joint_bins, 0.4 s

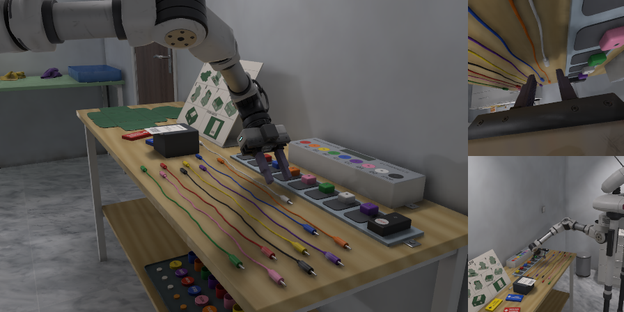R joints 13 98 -124 81 76 -94 -36, 814 54 52, 17 -69 -71, 97 25 -1, 37. Torso joints 682. Base. Camera 536 -773 368, 20 93 -30, 98 -21 0

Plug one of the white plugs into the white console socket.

130 116 122 118 118 136 126 52 128 128 128 128
